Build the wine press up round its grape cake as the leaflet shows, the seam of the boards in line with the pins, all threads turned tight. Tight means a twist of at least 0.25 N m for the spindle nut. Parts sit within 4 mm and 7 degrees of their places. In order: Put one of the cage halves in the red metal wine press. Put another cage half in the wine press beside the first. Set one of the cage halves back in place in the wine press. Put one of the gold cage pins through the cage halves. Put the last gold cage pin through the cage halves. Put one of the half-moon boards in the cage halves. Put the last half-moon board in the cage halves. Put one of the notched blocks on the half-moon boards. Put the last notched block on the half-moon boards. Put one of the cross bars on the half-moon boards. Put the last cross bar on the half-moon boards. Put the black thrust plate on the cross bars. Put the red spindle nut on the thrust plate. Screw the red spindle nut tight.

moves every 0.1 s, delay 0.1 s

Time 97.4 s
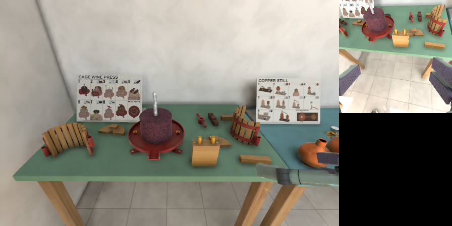C530 R558553300478565573598512518120e584579194

hold
R500497500
R500490500e500490500
R500482500e500482500
R500478500e500478500
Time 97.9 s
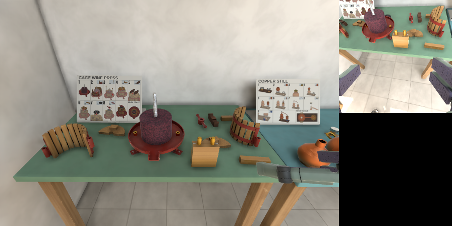C530 R558552300478565573598512518120e584579194

R500480500e500480500
R500487500e500486499
hold
R500499500
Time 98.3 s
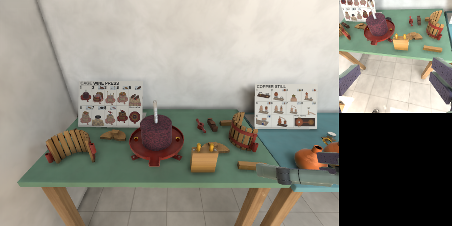C530 R558554300478565573598512518120e584580194

hold
hold
hold
R503503503500500500460
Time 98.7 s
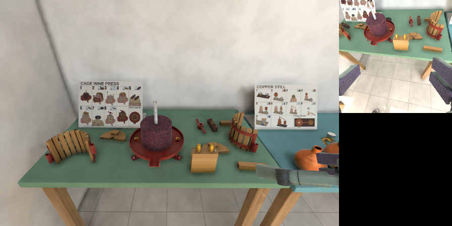C530 R558554300478565573598512518120e584579194

R508507507499501500460
R515512513498503499460
R522517519498504499460
R529524524496506498460
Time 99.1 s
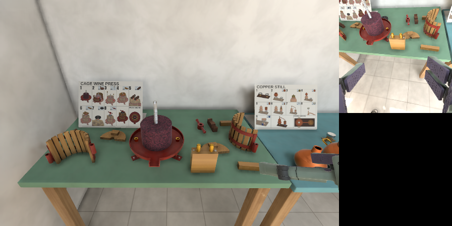C530 R563558304481566572598512515104e585580195

R535528528494509497460
R537529531493511497460
R538530531493511497465
R538530530492512497500
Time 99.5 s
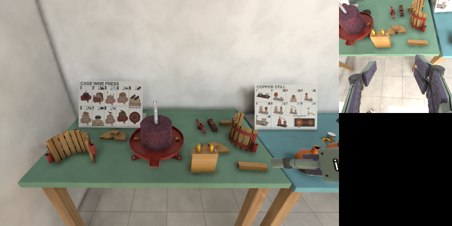C530 R578570317492573568600510502067e588578200

R538530531492513497500
R537529531492512497500
R538530531492512497500
R537530530493511497500
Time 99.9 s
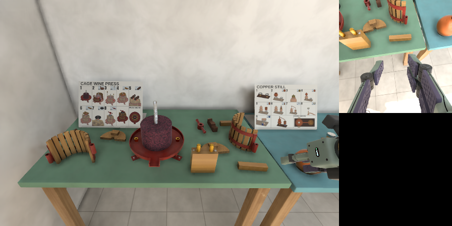C530 R592582329504580559599506485046e593571210

R535528529494509498500
R532525526495507498500
R526521522496506498500
R518514515
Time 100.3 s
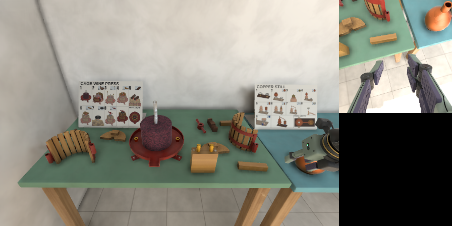C530 R609595342513586549596501471046e597567224

R511508509
R505503504500501499500
hold
R500500500
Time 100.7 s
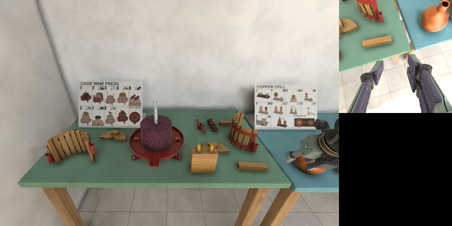C530 R613598346515587547595500469046e598568229

hold
hold
B506497505
B517492514
B530488524
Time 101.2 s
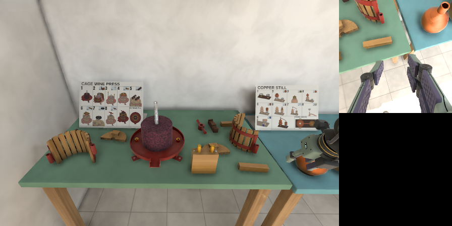C530 R613598346516586548595500469046e598568228

B541484532
B549480539
B554478543
B557477545
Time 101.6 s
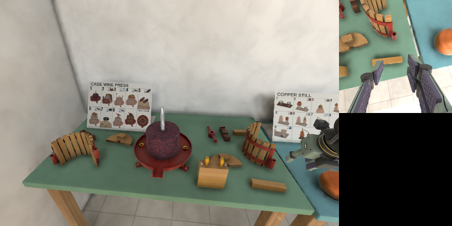C530 R613598346516587548595500469046e596568225

B556478544
B553479542
B548481538
B539484531
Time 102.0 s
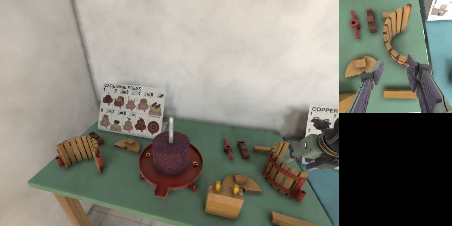C530 R613598346516587547595500469046e596568225

B529488523
B517493514
hold
hold
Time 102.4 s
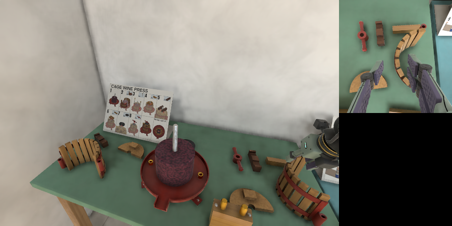C531 R613599345516587547595500469046e597567228

R501504500 B500500500
R504513504
R507522509
R507527510500501500500
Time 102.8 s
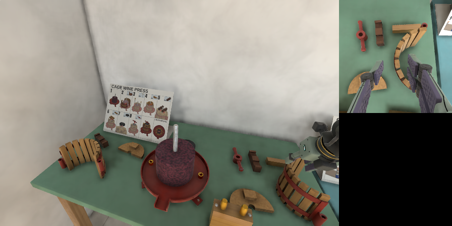C531 R614603347516587547595500469046e598569229

R505526509
R503523508501500500486
R502518506
R501513504
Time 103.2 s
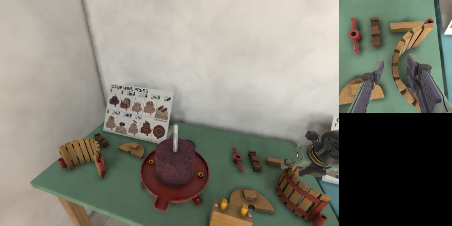C530 R616613351516587548595500468042e599574232

hold
hold
R500500500
R500500500500500500468
hold
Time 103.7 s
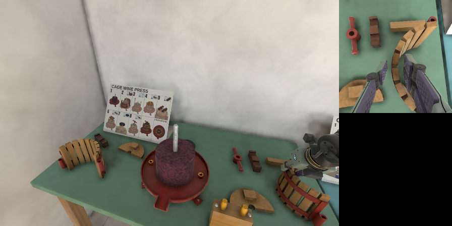C530 R617616351516586548595500468032e600576233

hold
hold
hold
hold
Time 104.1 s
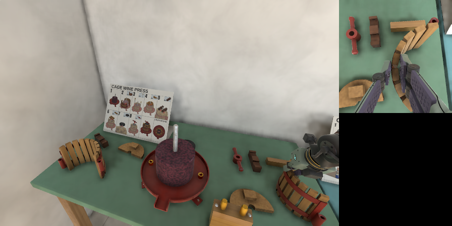C530 R617616351516586548595500468017e599576233

R500498500
R500493500
R500485500
R500476500
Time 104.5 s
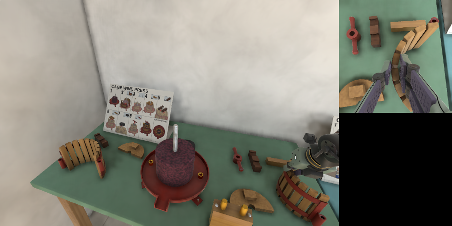C530 R616615351515587548595501468016e599576233

R500475500
R500481500
R500489499
hold
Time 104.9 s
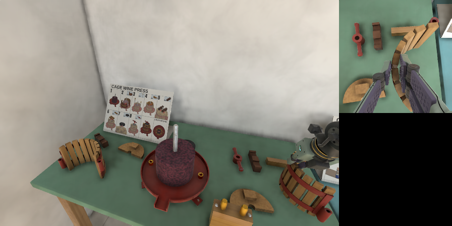C530 R616606351515587548595501469016e599571234

R501498500500501499500
R500498500
hold
R500495499500499499500
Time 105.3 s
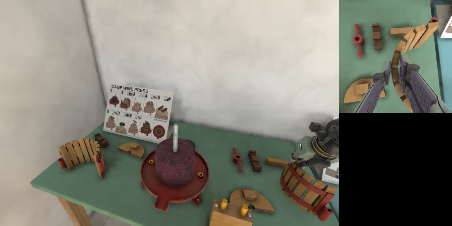C530 R617605351516587547595500468016e599570234

R499490499500498499500
R496482498500497499500
R492473495500495500500
R486469490500493500500
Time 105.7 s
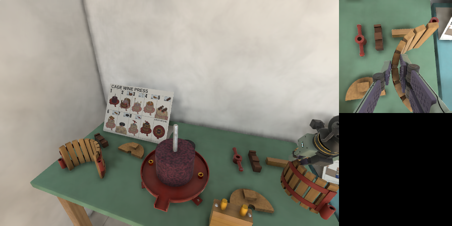C530 R616601351515586548596500471016e599569234

R477468485500490499500
R468470480500487499500
R460474476500484500500
R455478472500480500500
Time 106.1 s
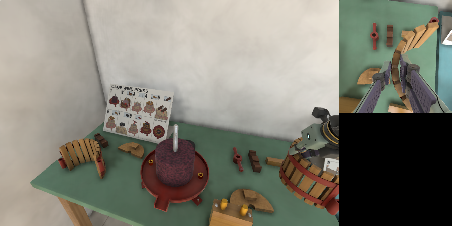C530 R606588345508587550599500485016e597564229

R453482470500478500500
R451485471500477500500
R448486472500476500500
R448487475499475500500
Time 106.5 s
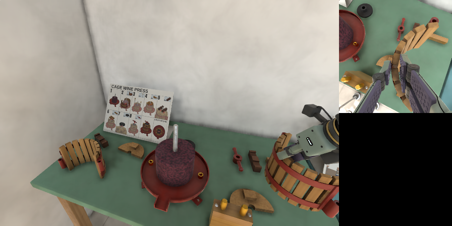C530 R586579332492586550599499516016e595566221

R446487477499474500500
R444487480500474500500
R443487484500474501500
R443487488500474501500
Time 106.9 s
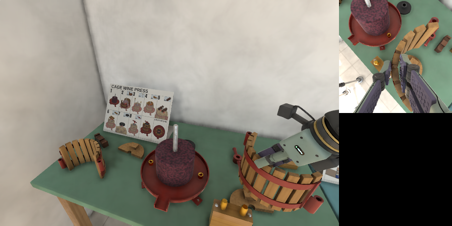C530 R562574322475587543586499552016e596568221

R442486492500475500500
R442486495500476500500
R441486498500477501500
R443488501500480501500
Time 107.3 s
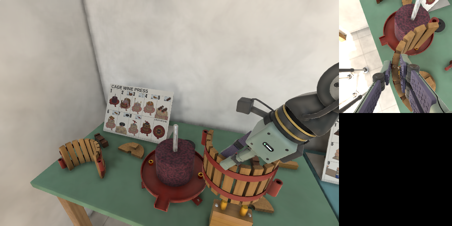C530 R537568318461587530560500580016e598565235

R442490503501482500500
R443495503501484500500
R448501503500488501500
R456508502500491501500
